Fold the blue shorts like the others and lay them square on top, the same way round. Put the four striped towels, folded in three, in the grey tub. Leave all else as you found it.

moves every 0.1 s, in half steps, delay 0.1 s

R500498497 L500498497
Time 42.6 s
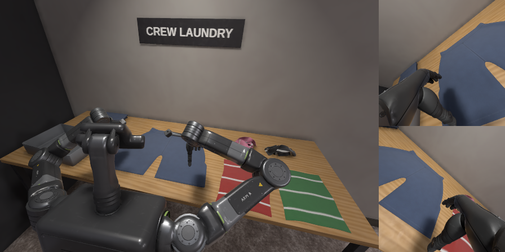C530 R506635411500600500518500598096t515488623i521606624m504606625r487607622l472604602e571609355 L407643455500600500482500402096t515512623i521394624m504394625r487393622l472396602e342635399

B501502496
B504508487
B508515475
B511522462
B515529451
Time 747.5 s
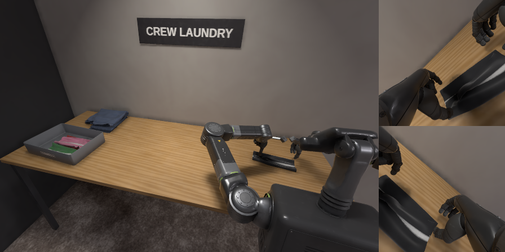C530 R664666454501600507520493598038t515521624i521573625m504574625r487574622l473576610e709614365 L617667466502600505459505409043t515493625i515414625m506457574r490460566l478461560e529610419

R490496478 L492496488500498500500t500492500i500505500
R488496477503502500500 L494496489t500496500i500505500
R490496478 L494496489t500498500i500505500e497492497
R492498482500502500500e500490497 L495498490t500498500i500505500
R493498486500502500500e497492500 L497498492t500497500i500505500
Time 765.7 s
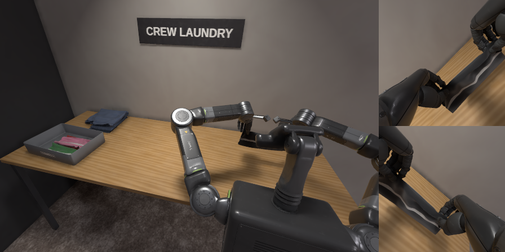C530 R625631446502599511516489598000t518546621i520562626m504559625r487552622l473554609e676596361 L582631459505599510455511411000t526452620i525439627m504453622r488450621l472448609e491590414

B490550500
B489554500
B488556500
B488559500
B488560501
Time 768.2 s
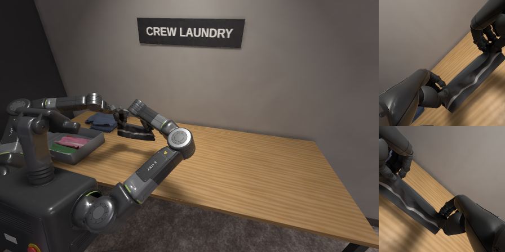C530 R439631466502599510515489598000t518546621i520562626m504559625r487552622l473554609e492596381 L397631480505599509455511411000t526452620i525439627m504453622r488450621l472448609e306591433

B486566500
B486565500
B487563500
B488561501
B488559500
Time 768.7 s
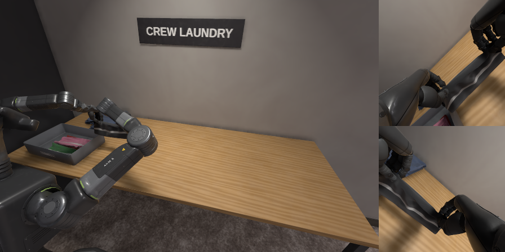C530 R402631470502599510515489598000t518546621i520562626m504559625r487552622l473554609e455596385 L360631483505599509455511411000t526452620i525439627m504453622r488450621l472448609e269590437

B488556500
B489554500
B490551501
B490549500
B490546500
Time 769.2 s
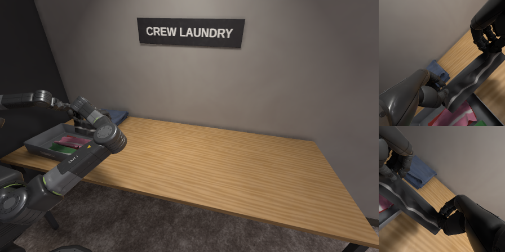C530 R371631473502599510515489598000t518546621i520562626m504559625r487552622l473554609e424596389 L329631486505599509455511411000t526452620i525439627m504453622r488450621l472448609e238590440

B491544500
B492540500
B493537500
B493533500
B494531500
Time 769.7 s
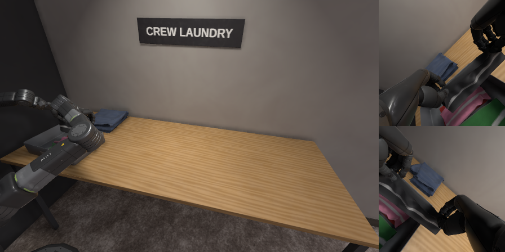C530 R347631476502599510515489598000t518546621i520562626m504559625r487552622l473554609e400596391 L305631489505599509456511411000t526452620i525439627m504453622r488450621l472448609e215591443

B495527500
B495523501
B495520500
B497517500
B498513500
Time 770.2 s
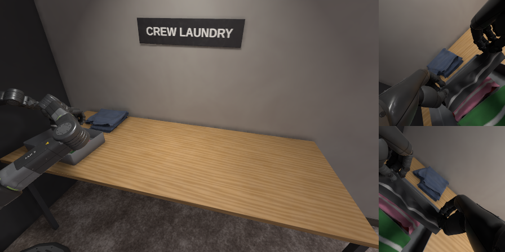C530 R333631477502599510515490598000t518546621i520562626m504559625r487552622l473554609e386596392 L290631491505599509456511411000t526452620i525439627m504453622r488450621l472448609e200591444

B498509500
B499505500
hold
hold
hold
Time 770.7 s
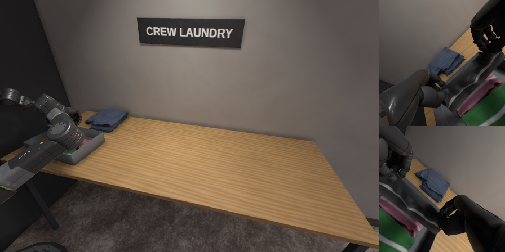C530 R329631478502599510515489598000t518546621i520562626m504559625r487552622l473554609e381596393 L286631491505599509456511411000t526452620i525439627m504453622r488450621l472448609e196590444

hold
hold
hold
hold
hold
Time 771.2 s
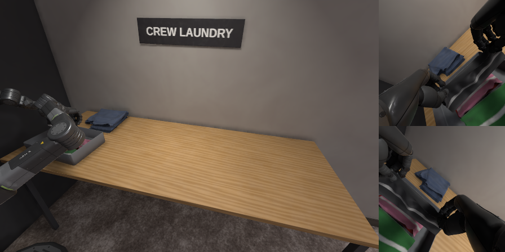C530 R329631478502599510515489598000t518546621i520562626m504559625r487552622l473554609e381596393 L286631491505599509456511411000t526452620i525439627m504453622r488450621l472448609e196590444

R500500506 L500498506
R501500514 L501500514
R500502524 L500504524
R501504533 L501506533
R501508541 L500508540
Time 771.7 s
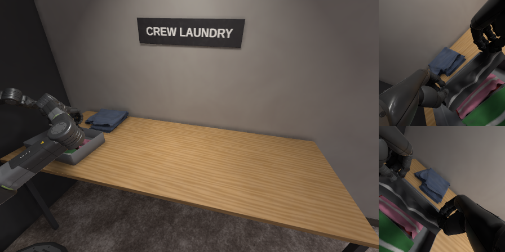C530 R329631481502599510515489598000t518546621i520562626m504559625r487552622l473554609e380597395 L286631494505599509456511411000t526452620i525439627m504453622r488450621l472448609e197591445

R500510545 L499510544
R500512545 L500512545
R500516543 L500514543
R501518538 L500516540e516510509
R501518535 L501518535501498498500
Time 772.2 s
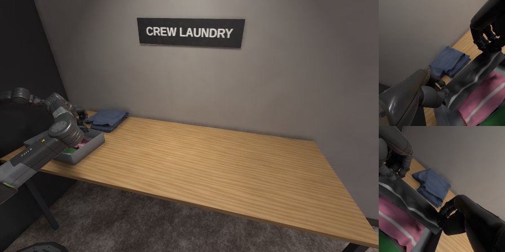C530 R329635493502599510515490598000t518546621i520562626m504559625r487552622l473554609e374600401 L287635506505599509455510411000t526452620i525439627m504453622r488450621l472448609e200596448

R502518531 L501520530
R502520528 L500524527
R502524523500498500500 L500522524
R500524518 L501524520502500501500
R502524513 L501524514
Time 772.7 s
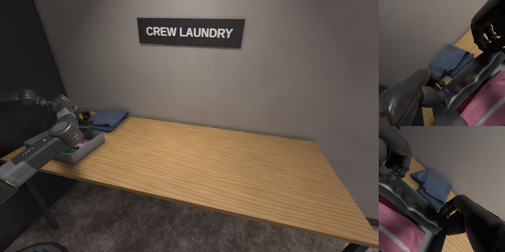C530 R330641501501600510514490599000t518546621i520562626m504559625r487552622l473554609e370604406 L287641514505599509456510411000t526452620i525439627m504453622r488450621l472448609e203599450

R502526510 L501526508
R502528507 L500528506
R500532503 L502530504
R502538501 L500536503
R502540501 L500542500
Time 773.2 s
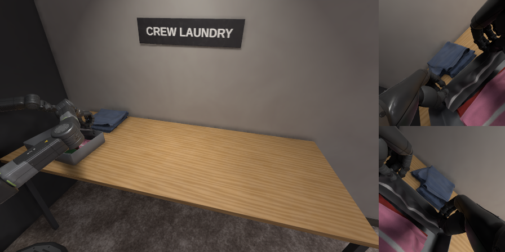C530 R330649504501600510514490599000t518546621i520562626m504559625r487552622l473554609e370608408 L287649517505599510456511411000t526452620i525439627m504453622r488450621l472448609e204603452

R501542498 L500542500e503516505
R500538497 L500540497e505510504
R498534490 L499532489e502510504
R495532482 L496532480
R494528473 L493528475
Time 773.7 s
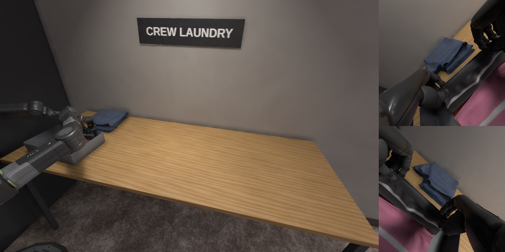C530 R330659504502599510514490599000t518546621i520562626m504559625r487552622l473554609e371612409 L287659517504599510456511411000t526452620i525439627m504453622r488450621l472448609e204606453

R491524468 L491524468
R491522465503500500500 L489522464
R489520464 L489520464
R490518462 L489518464501500498500
R490518462500500500500 L491518465
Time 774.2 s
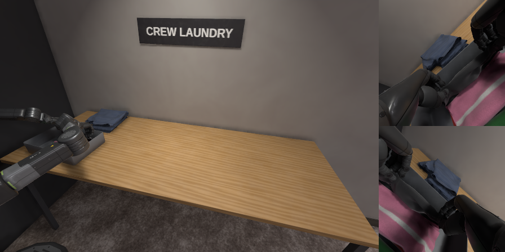C530 R328666497502599512514488598000t518546621i520562626m504559625r487552622l473554609e375615406 L285666510505599510456511411000t526452620i525439627m504453622r488450621l472448609e199609453

R492520464503500500500 L491520465503500500500
R491520468 L492520467503500500500e489506498
R492518472 L492518469e491502498
R493514475e507504495 L493514475501500498500
R495512482e503500497 L495510482
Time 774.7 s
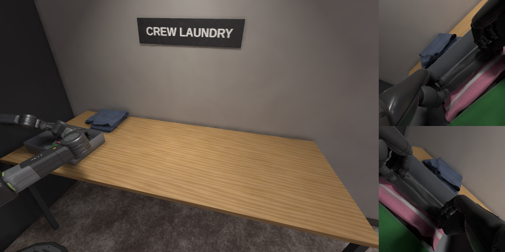C530 R325672488502599513514487598000t518546621i520562626m504559625r487552622l473554609e379617403 L282672501506599512456513411000t526452620i525439627m504453622r488450621l472448609e194610452

R496506486501500498500 L496506486
R499504492
L498502496
hold
hold
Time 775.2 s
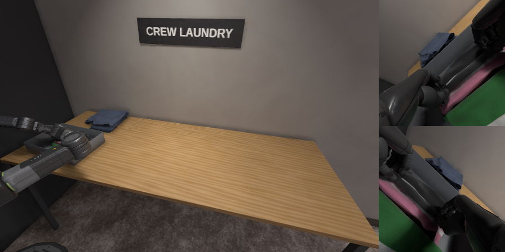C530 R325674486502599514514486598000t518546621i520562626m504559625r487552622l473554609e380617403 L281674499506599512457514411000t526452620i525439627m504453622r488450621l472448609e193611451

hold
R498496496
Rt501520490i500479492m501490496 L500498494t494477488
R500498494499500502500t500513494i500483494m501492497 L498498493499500502500t493484493i495520493m500499501r500498500l500498500
R499500492496500502500t499510496i499485495m500493497 L499498492t491500500i496510496m500493502r500494500l500494501
R498500490t498506498i499488496m500495498r500502500l500502500 L499498492496500502500t489512503i497503498m500489503r500492500l501493500
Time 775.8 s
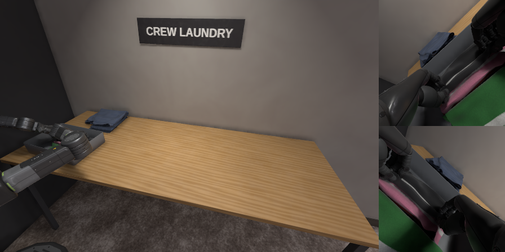C530 R324674485502599513514487598000t519546621i522562626m504559626r487552622l473554609e380617403 L281674498506599512457513411000t526452621i525439627m504452622r488450621l472448609e192611451

R496498489497500500500t497496501i500494498m500498499r500506500l500505500 L499498489496500502500t490512503i498505498l500494500
R496498489494500500500t497488502i500500499m500503499r501508500l499509500 L498498487496500502500t492515502i498499499m500489502r500492500l500494500
R498498487494500500500t497489502i500499499m500501499l500506500 L496498486496500502500t497509501i499498500m500496501r500496500l500495500
R496498489494500500500t498486502i500506500m500506500r500507500l500508500 L496498489495500503500t500507500i500494500m500495500r500494500l500493500
R496498489t500494501i500503500m500503500r500504500l500503500 L496498489t501501500i500497500m500499500r500497500l500496500
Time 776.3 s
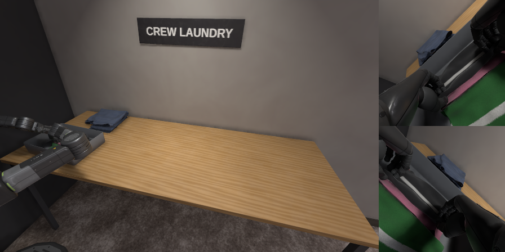C530 R324674483501600509514491599010t515536624i521560625m504560625r488560622l472562609e380616403 L281675496504600508456509411015t514469624i521440625m504438626r488439621l472438609e192610451

R498500487496500502500t500494500i500506500m500506500r500506500l500506500 L498498487496500502500t501503500i500494500m500495500r500495500l500494500
R498500485494500500500t500499500i500502500m500502500r500503500l500502500 L496498486496500502500t501502500i500497500m500497500l500497500
R495498482494500500500t500496500i500505500m500505500r500505500l500506500 L496498483495500503500t501505500i500494500m500495500r500495500l500495500
R493496478493500502500t500498500i500502500m500502500r500503500l500503500 L494496479495500503500t500503500i500498500m500498500r500498500l500498500
R494492476493500502500t500495500i500504500m500505500r500505500l500505500 L494492476495500503500t500505500i500496500m500496500r500496500l500496500
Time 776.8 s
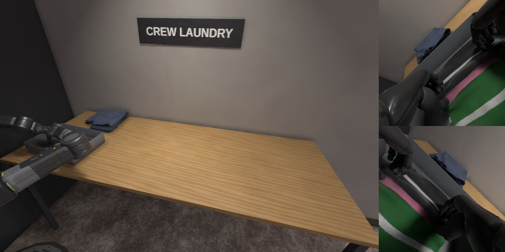C530 R323675479501600504514496599024t515527624i521566625m504566625r488567622l472568609e380615402 L280675493502600504456504410024t515472624i521434625m504433625r488433621l472431609e192610451

R496486478494500500500t500498500i500502500m500502500r500502500l500502500 L494486476495500503500t500503500
R495476485t500496500i500503500m500503500r500503500l500503500 L496478483t500503500i500497500m500497500r500497500l500497500
R497468492500500500500i500502500m500502500 L498470490500500500500t500502500i500498500m500498500r500498500l500498500
R498464496504500498500i500502500 L500466494504500498500
R501468496506500500500 L500466497505500497500e497486495
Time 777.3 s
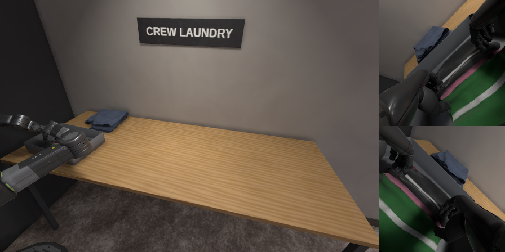C530 R321671475500600501514499599034t515523624i521571625m504571625r488572622l472574609e380613401 L278671488500600501456501410034t515477624i521429625m504429625r488428621l472426609e190607450

R500472497506500500500 L500470497505500497500e494484495
R500476497506500500500 L500476497504500498500
L500486497
hold
R501498498
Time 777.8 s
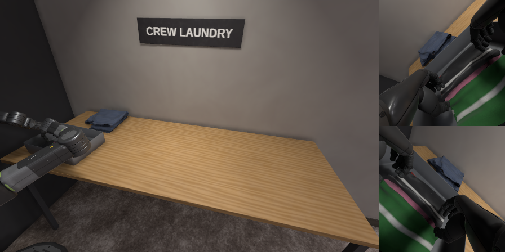C530 R321664475501600505514495599035t515522624i521572625m504572625r488572622l472574609e381610400 L278665488502600505456505410035t515478624i521428625m504428625r488428621l472426609e189604448

hold
hold
R501490498t500498500i500501500m500502500r500502500l500502500 L500490497t500502500i500498500m500499500r500498500l501498500
R504482498t500497500i500503500m500503500r500503500l500503500 L500482500t500503500i500497500m500497500r500497500l501497500
R507472498r500503500l500503500 L502472501501500498500t500503500i500497500r500497500
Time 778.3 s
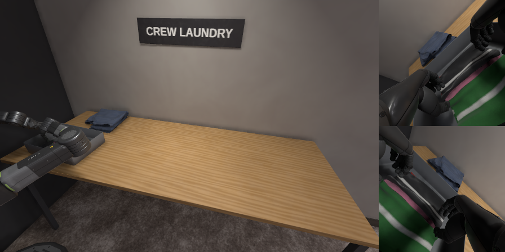C530 R321664475501600505514495599036t515522624i521572625m504572625r488573622l472574609e381610400 L278664488502600504456505410035t515478624i521428625m504428625r488427621l472425609e189604448

R510466498503500500500t501498500m500502500r500502500l500502500 L502464501t500503500i500498500m500497500r500498500l500498500
R514456499t501496500i500503500m500504500r500504500l500504500 L500456503503500500500t500504500i500496500m500496500r500496500l500496500
R516450500t500497500m500502500r500502500l500502500 L502448504i500498500m500498500r500498500l500497500
R513446503t500495500i500505500m500505500r500505500l500505500 L503446505t500505500i500495500m500495500r500495500l500495500
R509446505t500498500i500502500m500502500r500502500l500502500 L505448507t501502500i500498500m500498500r500498500l500498500e508476494
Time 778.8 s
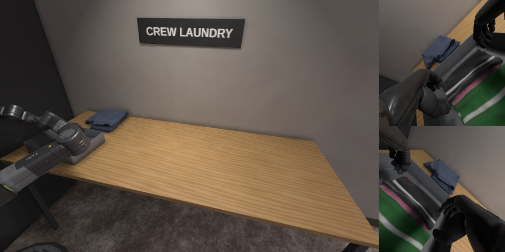C530 R325653475501600507514493599046t515517624i521577625m504577625r488578622l472580609e382606397 L279653489503600506456507410046t514484624i521423625m504423626r488422621l473420609e189601447

R508446507t500494500i500506500m500506500r500506500l501504500 L503448508501500498500t501505500i500494500m500494500r500494500l500496500
R506448508501500498500t500498500i500502500m500502500r500502500 L503448508t500502500i500498500m500498499r500498500l500498500
R505450510t500494500i500506500m500506500r500506500l501504500 L504448511t500506500i500494500m500494500r500494500l500495500
R504448511t500498500i500502500m500502500r500502500l500502500 L505448512t500502500i500498500m500499500r500498500l500498500
R504450514t500493500i500506500m500506500r500506500l500506500 L505450512t500507500i500494500m500494500r500494500l500495500
